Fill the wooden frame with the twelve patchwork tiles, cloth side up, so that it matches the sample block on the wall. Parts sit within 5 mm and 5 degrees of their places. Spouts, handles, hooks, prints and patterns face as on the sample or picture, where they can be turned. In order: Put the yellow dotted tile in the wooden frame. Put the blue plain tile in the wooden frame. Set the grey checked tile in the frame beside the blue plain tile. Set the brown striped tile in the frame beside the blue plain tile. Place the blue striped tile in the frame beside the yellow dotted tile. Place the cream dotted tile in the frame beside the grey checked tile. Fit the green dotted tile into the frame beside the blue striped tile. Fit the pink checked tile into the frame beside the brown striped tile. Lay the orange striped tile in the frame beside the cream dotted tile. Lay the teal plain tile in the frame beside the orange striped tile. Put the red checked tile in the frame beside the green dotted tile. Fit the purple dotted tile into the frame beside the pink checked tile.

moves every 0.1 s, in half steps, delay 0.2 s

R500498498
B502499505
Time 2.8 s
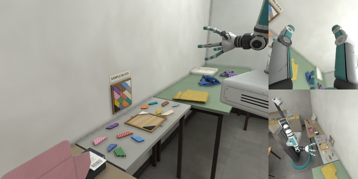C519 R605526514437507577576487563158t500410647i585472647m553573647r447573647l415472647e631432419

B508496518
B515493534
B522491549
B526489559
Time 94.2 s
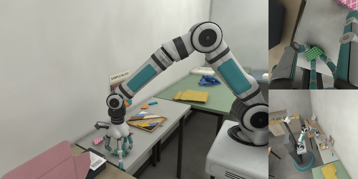C519 R477634422500600500591500542040t500473648i613463629m517523647r484523647l387464629e560512414

R502494500i497501503l505501504
R502482500i497501503l505501504
R502470500i499500501
R502462500500498502500l503501503
R504464503501494504500
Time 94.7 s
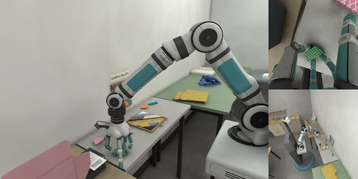C519 R477632422500600500591500542040t500473647i609465633m517523647r484523647l392465633e561511414

R505472505503490509500i499500501l503501503
R508478510503480515500
R513478517505468519500
R518478524509454520500l500500499
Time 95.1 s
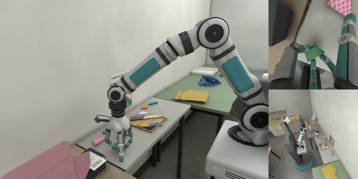C519 R478626423495600501588504548040t500473647i608465633m517523647r484523647l394465635e568507413

R521478532514440523500
R522478536520430522500l500500499
R526478539527426521500
R526480539529426517500
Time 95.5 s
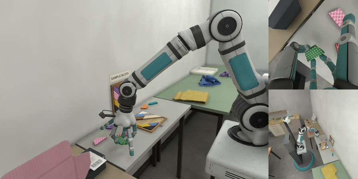C519 R481621429478597504561511578040t500473647i608465634m517523647r484523647l396466636e579501414

R526482539534428514500
R524484539538428513500
R526484539541428509500
R526486539542430505500
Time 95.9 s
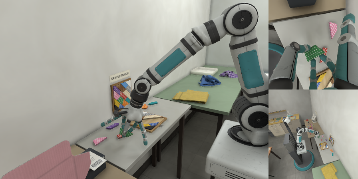C519 R486617438462592509509494599040t500473647i608465634m517523647r484523647l396466636e590498413

R524490539544432502500
R524492539545434498500
R524494539545434496500
R525494541548432490500
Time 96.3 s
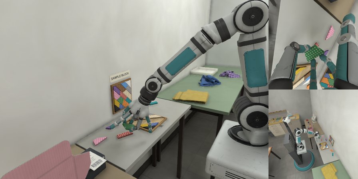C519 R490615446452586515459462583040t500473647i608465634m517523647r484523647l396466636e597497413

R527498543551430485500
R524502545548430480500
R523506543543432475500
R521506540539434474500
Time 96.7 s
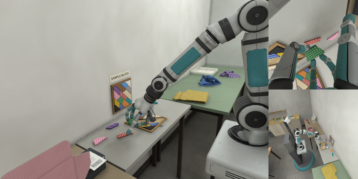C519 R496614455450584521423446533040t500473647i608465634m517523647r484523647l396466636e600496413

R521508540535434474500
R523510541534434469500
R522510538530434469500
R520512538526434468500
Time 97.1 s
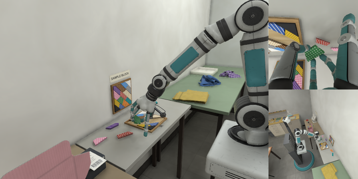C519 R500616464456587521411462475040t500473647i608465634m517523647r484523647l396466636e597497415

R521514540522432467500
R521514540518430467500
R521516540514428466500
R521518540510426467500
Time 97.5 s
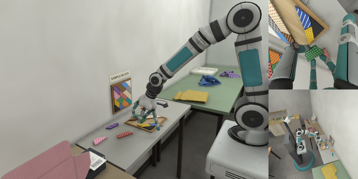C519 R505619473469593518431491428040t500473647i608465634m517523647r484523647l396466636e592498420

R519518540504426466500
R518518536499430469500
R517518531496440475500
R514514525493454481500
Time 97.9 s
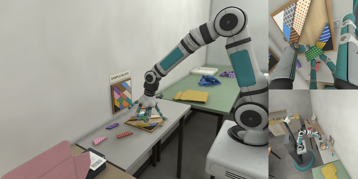C519 R510624481486598510480507402040t500473647i608465634m517523647r484523647l396466636e584502428

R509512516493470484500
R505510509494482489500
R503506505495490493500
R502502502497496495500
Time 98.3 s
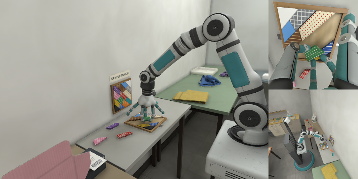C519 R512627486498600502512502401040t500473647i608465634m517523647r484523647l396466636e578506434

hold
Rt500502499m498499498r501497498l500500501
hold
hold
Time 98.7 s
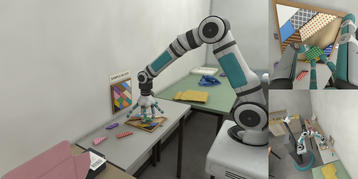C519 R512628486501600500515500401040t500473647i608465634m517523647r484523647l396466636e577507435

R504500501494500501500
R504502503487500502500m500498500r501498499
R503506505484498501500
R501506506480498498500
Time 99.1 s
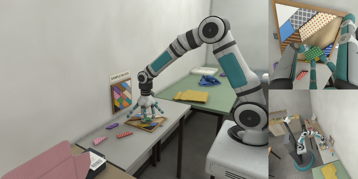C519 R513628486501600497515497401040t500472647i608465634m516523645r483522646l396466636e577507436

R504508503484500499500
R504508503492500501500
R502506500496500499500
hold
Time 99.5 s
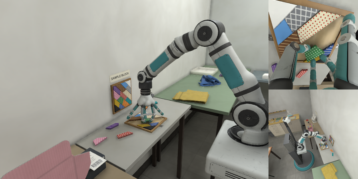C519 R513630487501599485516485402040t500472647i608465634m516523646r483522646l396466636e575510441

hold
R502500500
hold
hold
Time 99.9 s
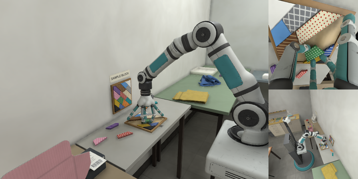C519 R513631487501599484516484403040t500472647i608465634m516523646r483522646l396466636e574511441

Rm499499500r501499500
Rt500501500m500499500
R502498498t500499500m500501500r499500500
Rr499500500
